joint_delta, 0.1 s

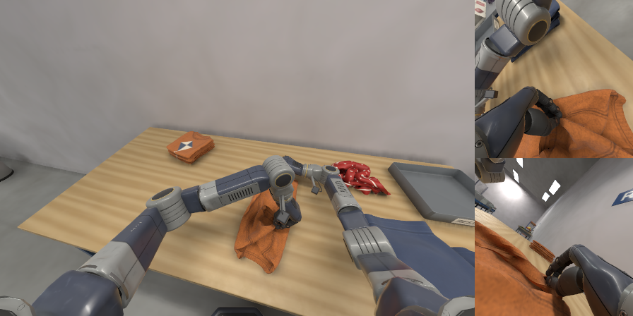R joints 29 54 -39 30 119 -78 -101, 648 -162 854, 28 70 -65, 25 61 76, 0, tips 16 39 124, 24 51 126, 6 50 124, -10 42 58, -22 41 52. L joints -10 67 -67 75 67 -88 -20, 389 -139 861, 4 34 -94, 11 93 34, 0, tips 14 -44 123, 25 -50 125, 5 -53 125, -10 -41 58, -22 -40 53. Torso joints 516. Base. Head 0 40. Camera 119 -2 1386, 76 0 -65, 0 -100 0

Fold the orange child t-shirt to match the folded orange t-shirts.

R500500500499500500500521t499488501i500514500m500517501r500499507l501498507 L499500500499500500500524t501518501i499484500m501486500r500501504l500501504
